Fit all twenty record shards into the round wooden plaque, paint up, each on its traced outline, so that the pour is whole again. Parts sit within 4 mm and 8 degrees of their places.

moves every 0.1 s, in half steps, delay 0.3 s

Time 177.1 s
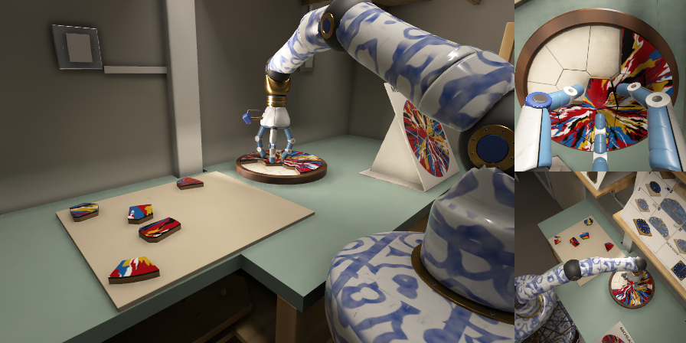C519 R512562471497600499512501599056t500464646i532518647m469518646e542480397

R500498500
hold
hold
hold
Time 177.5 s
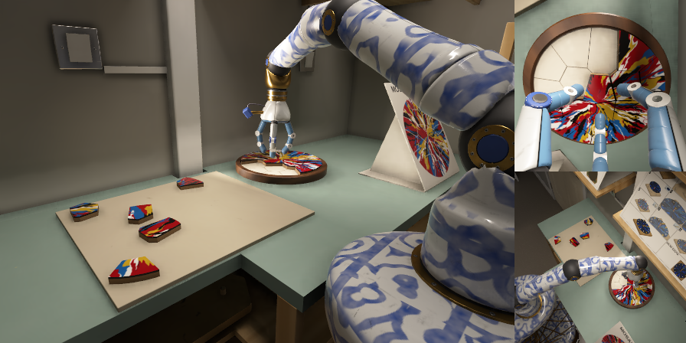C519 R512559471497600499512501599055t500464646i531518647m469518646e542479397

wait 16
R489490479500504500500t500497500i503502500m497502500
R475480453500506500500
R460478430500510500500
R451482413498514499500
R443488399498516499500
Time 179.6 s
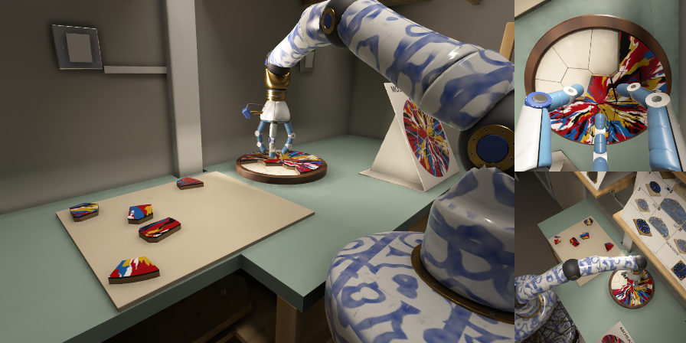C519 R511557468497600499514501599058t500463646i532518647m468518646e541474393

R443494394498516499500
R441498392498516499500
R441500392498516499500
R441500392498516499500
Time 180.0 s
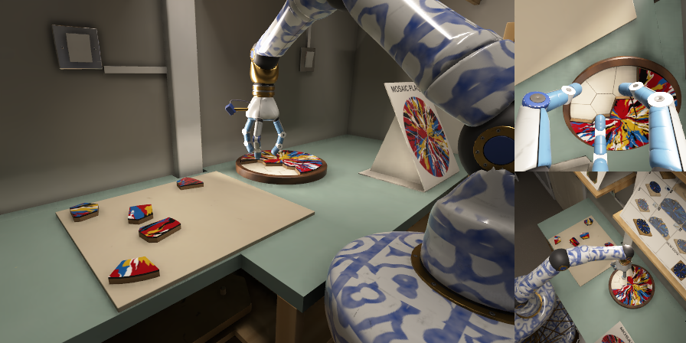C519 R499554448498600500524501597062t500461646i534520647m466519646e536461378

R441498395498516499500
R440498394498516499500
R440500394498514499500
R441500392498514499500
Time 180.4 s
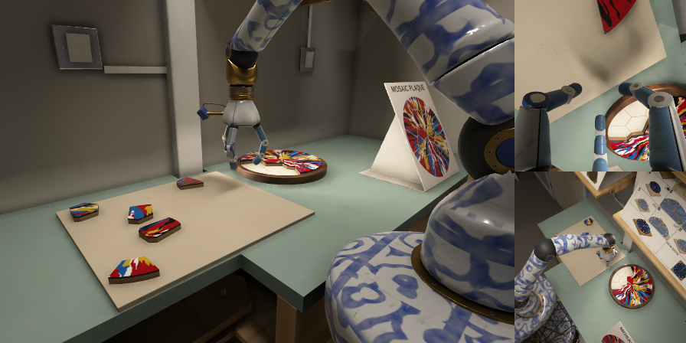C519 R486554424498600500537501593062t500461646i534520647m466519646e532454364

R441500395498516499500
R441500395498516499500
R441504395500516500500
R445516400500516500500
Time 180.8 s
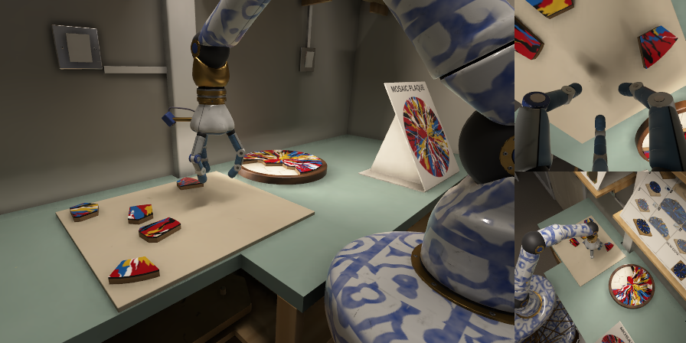C519 R473554400499600500547500588062t500461646i534520647m466519646e527451352

R450528410498514499500
R460540430498510499500
R473542452500506500500
R488526476
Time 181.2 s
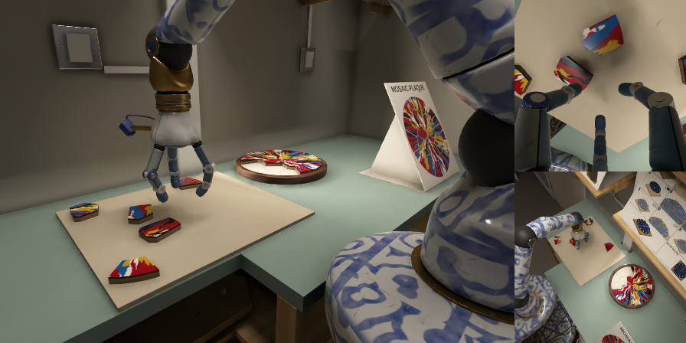C519 R461557377500600500558500581062t500461646i534520647m466519646e522452343

hold
R500498500499500502500
hold
R500502500
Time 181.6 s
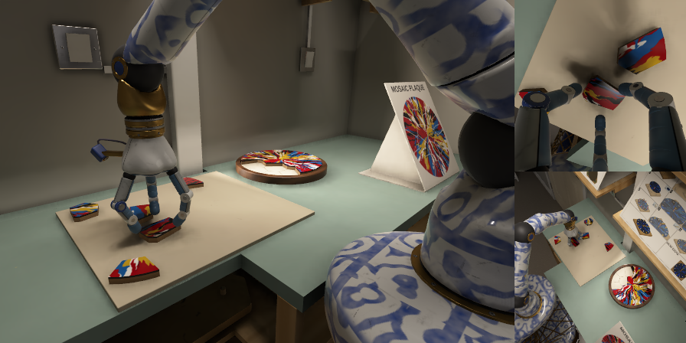C519 R456564368501600500561499579062t500461646i534520647m466519646e518455340

R500510500
R498516499
R497518500
R500514500
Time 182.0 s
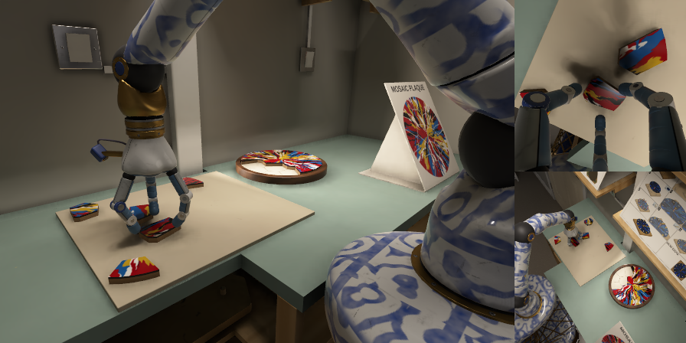C519 R456564368500600500561500579062t500461646i534520647m466519646e517455341

R500508500499500502500
hold
hold
hold
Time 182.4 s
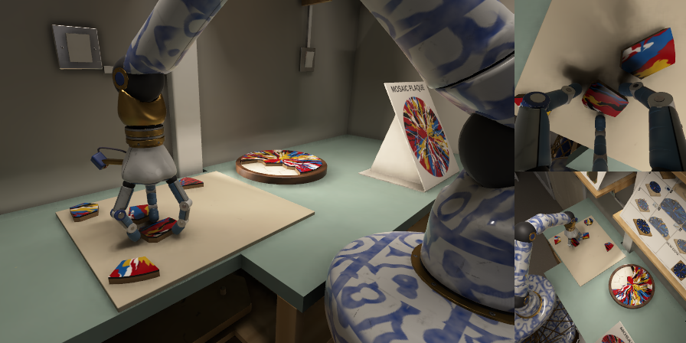C519 R456567368500600500561500579062t500461646i534520647m466519646e516457341

hold
hold
R502500501
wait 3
Rt500504500i496497500m504498500
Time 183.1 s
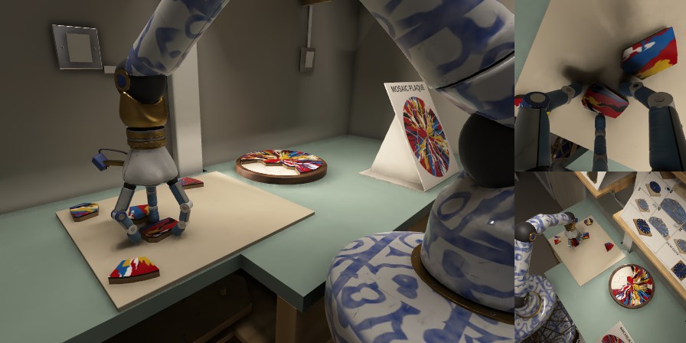C519 R456568368499600499561501579062t500461646i534520647m466519646e516457341

hold
Rt500504500i496498500m504498500
Rt500504500i496498500m504498500
Rt500504500i496498500m504498500
Rt500504500i496498500m504498500
Rt500504500i499500500m499500500
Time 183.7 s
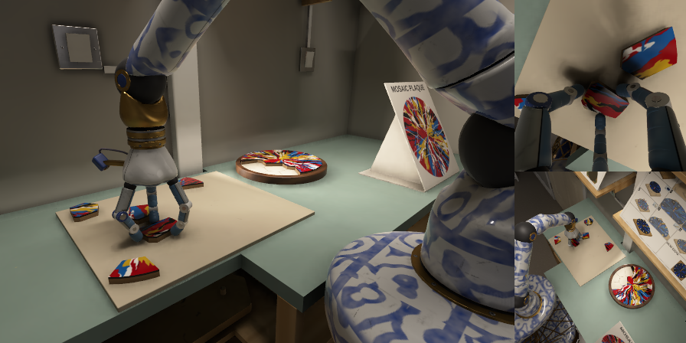C519 R456568368499600499561501579053t500465646i530517647m470517646e516457341

Rt500502500i496498499m503498499
Rt500504498i492496497m508495497
Ri492495497
Rt500505499m509496498
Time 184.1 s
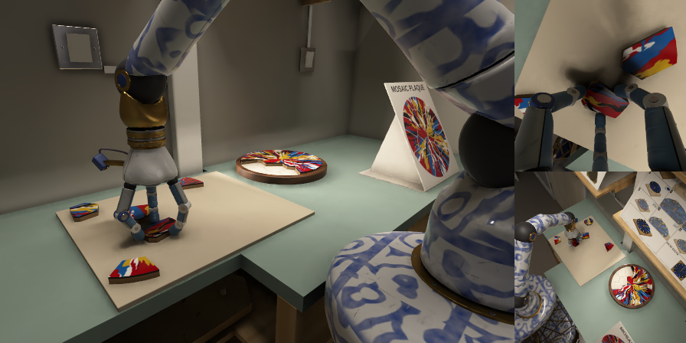C519 R456568368499600499561501579048t500469646i528516647m471517647e516457341

hold
R502490501i492497498
R502476501
R502470504500498500500
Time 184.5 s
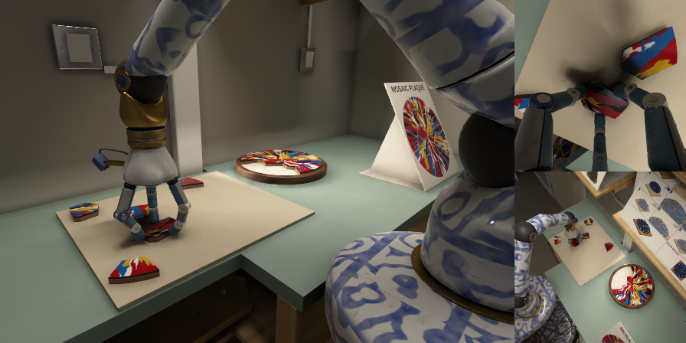C519 R456568368499600499561501579046t500469646i527515646m472515646e516457341

R506476512500492500500
R514480528500478500500
R524480548501462498500
R532480570501448498500
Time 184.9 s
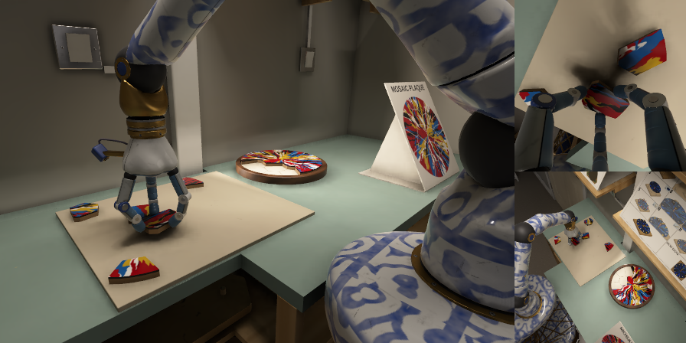C519 R456562369499600499559501581046t500469646i527515646m472516647e519454341

R536484585500436500500
R541492594500430500500
R543498595500428500500
R543498595501428498500
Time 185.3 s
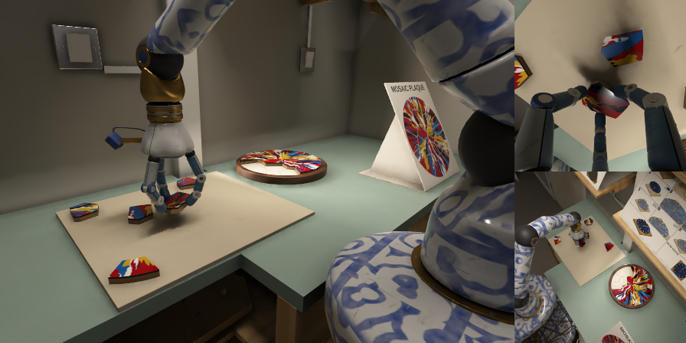C519 R463558384500600500524500597046t500469646i527515646m472516647e523453350

R541498594501428498500
R541500594500426500500
R541500594500428500500
R541498594500428500500
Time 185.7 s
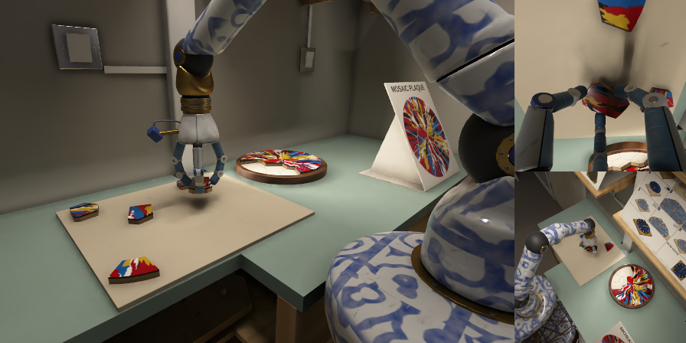C519 R472558405500600500469500595046t500469646i527515646m472516647e528455362

R541500594500428500500
R543500595503428500500
R543500595503428500500
R541500594502428501500
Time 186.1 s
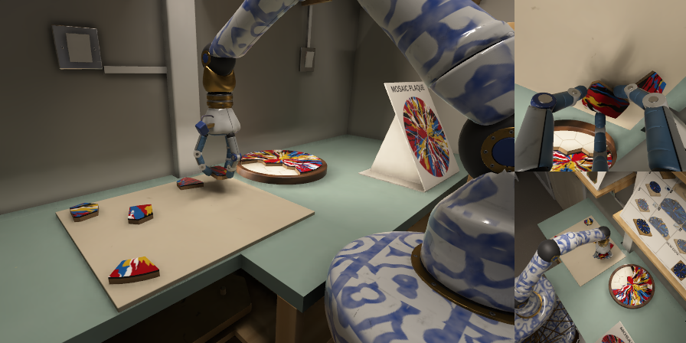C519 R481558427500600499423501564046t500469646i527515646m472516647e534460375

R541502594500428500500
R541502591500430500500
R537506583502434501500
R531508571502444501500
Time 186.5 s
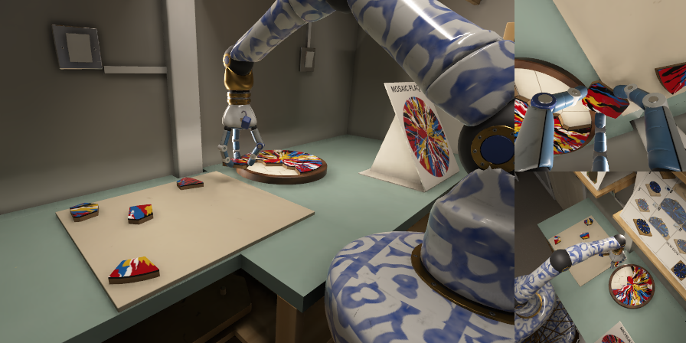C519 R491558448500600500401500513046t500469646i527515646m472516647e540469388

R523510553502460501500
R513508532503476500500
R505502514503490500500
hold
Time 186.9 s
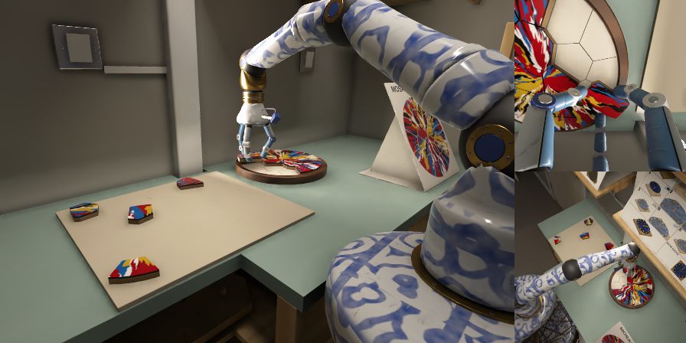C519 R498560464500600499404500471046t500469646i527515646m472516647e543481398

Ri492498498m509497497
hold
R501502498
R501506498503498500500
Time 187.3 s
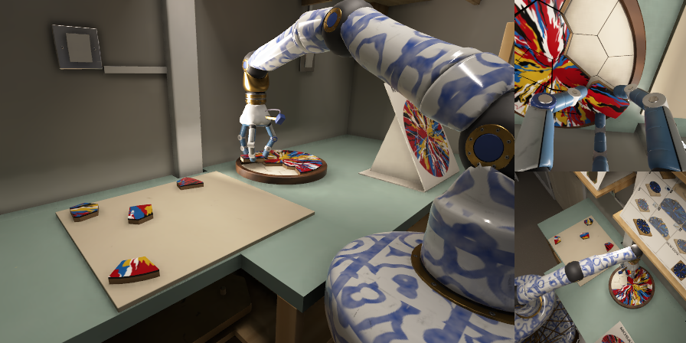C519 R498560466500600500406500467046t500470646i527515646m472516647e543482398

R500510500
R500510500
R502506501
R504502505
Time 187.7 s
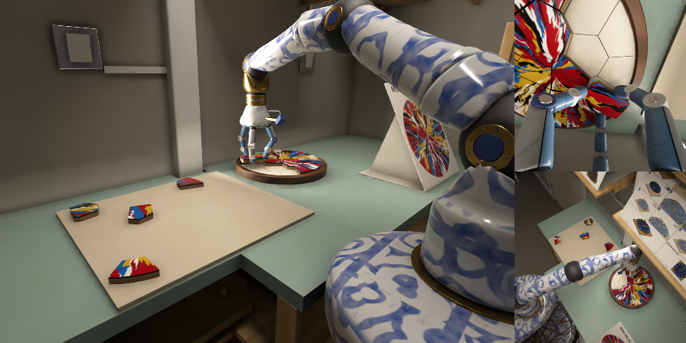C519 R499562466500600502406501466046t500470646i527516646m473516646e543481398

hold
hold
hold
hold
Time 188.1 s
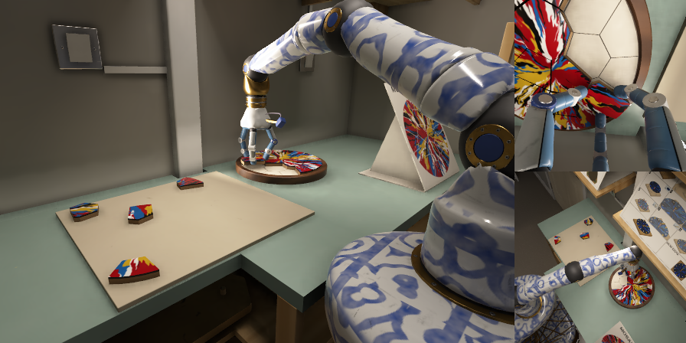C519 R499563466500600501406501466046t500470646i527516646m473516646e543482399

Rt500502499i496499499m504499499
Rt500501500i499500500m501500500
Rt500499500i501500500m499500500
Rt500498500i501501500m499501500
Rt500497500i502501500m498501500
Rt500497500i502502500m498501500
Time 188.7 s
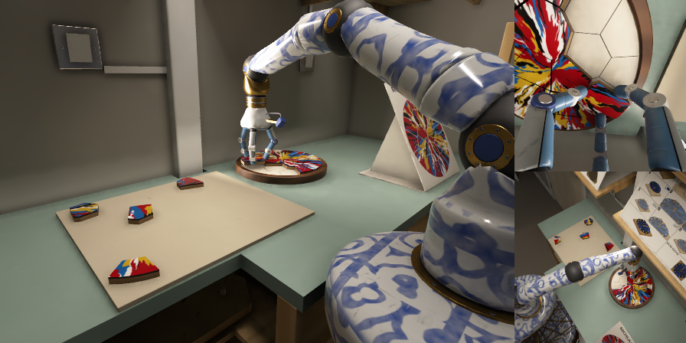C519 R499563466500600502406501466048t500469646i528516647m472517647e543482399

Rt500495500i503502500m497501500
Rm498501500
hold
hold
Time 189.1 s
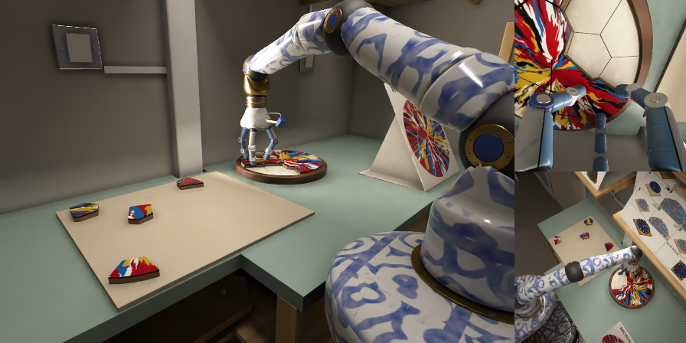C519 R499563466500600502406501466053t500466647i530518647m470518647e543482399

R500492500
R500478500
R500474500
hold
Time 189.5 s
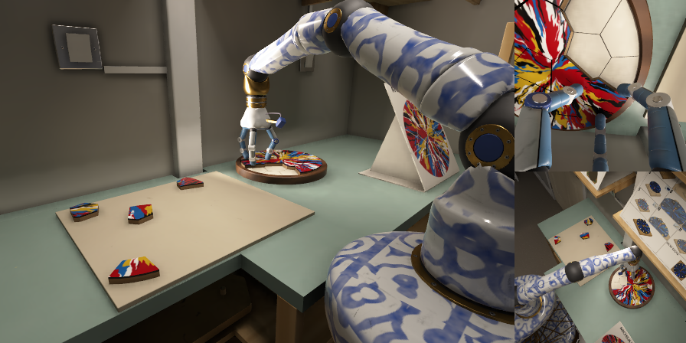C519 R499563466500600502406501466058t500463647i532519647m468518647e543482399

hold
hold
hold
hold
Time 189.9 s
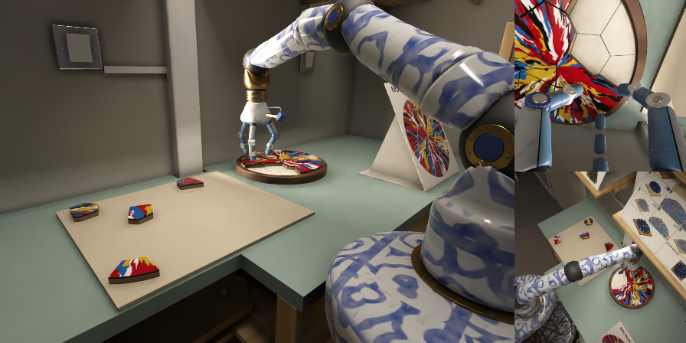C519 R499559466500600502406501466058t500463647i532519647m468518647e543481398

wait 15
R482490484502490501500t500495500i505503500m495503500
R461480465503476502500
R440478447506464502500i504502500
R425482433506456502500
R414490425507450500500
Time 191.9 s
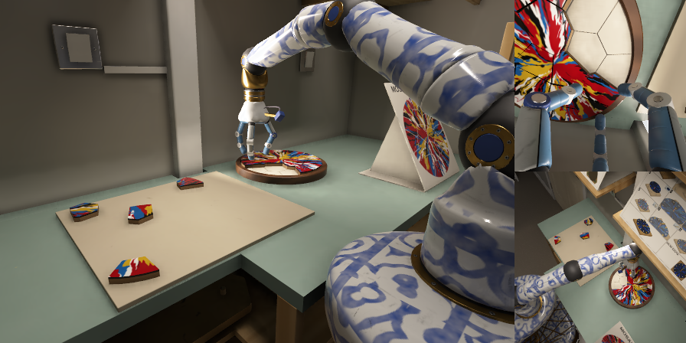C519 R495557463499600503409500458065t500459647i535520647m465520647e542478396

R409496421509446502500
R409498418509446502500
R409498418510446500500
R408500420510446500500
